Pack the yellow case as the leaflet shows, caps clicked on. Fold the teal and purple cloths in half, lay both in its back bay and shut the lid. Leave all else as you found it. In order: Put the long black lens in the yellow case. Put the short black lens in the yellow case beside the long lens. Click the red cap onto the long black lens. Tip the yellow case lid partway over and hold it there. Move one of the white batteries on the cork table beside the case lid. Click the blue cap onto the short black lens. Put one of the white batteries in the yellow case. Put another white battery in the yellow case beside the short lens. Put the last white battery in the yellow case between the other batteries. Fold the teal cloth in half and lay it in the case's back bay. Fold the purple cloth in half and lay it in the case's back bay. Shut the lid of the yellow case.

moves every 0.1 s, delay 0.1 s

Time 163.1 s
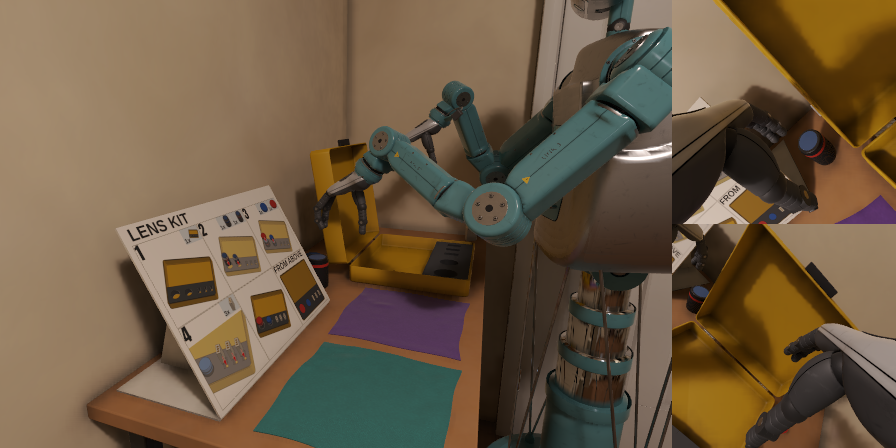C515 R552535542500600500404500527096t515488623i521606624m504606625e618539563 L497566485494600504589507455076t515499624i521408626m504407625e561539415

L471526517505516508500t500498500i500500499m500501500e491491502
L476521514504514507500t500489500i500507500m500505500
L483515511504510505500t500504499i500498499m500502500
L492508506i500499500
L498503502501501501500i500498500
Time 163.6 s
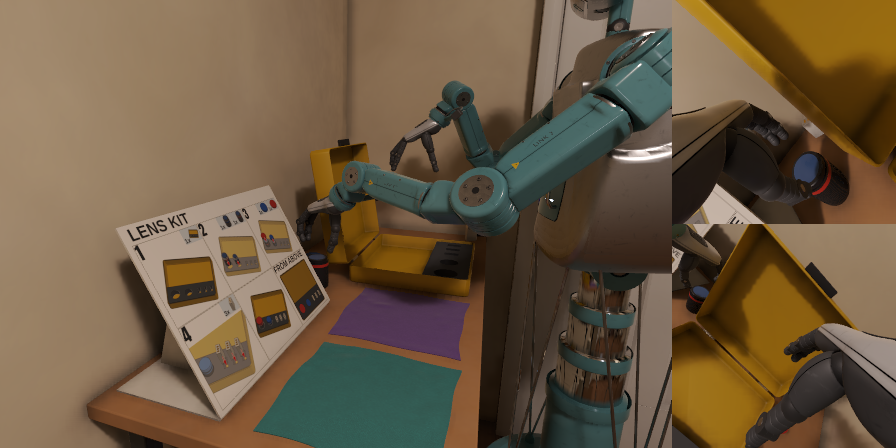C515 R552535542500600500404500527096t515488623i521606624m504606625e618539563 L485577493485598513575520437066t515492625i521412625m504410625e558536417

Lt500502500
hold
L500502500
L501509500
L501517500
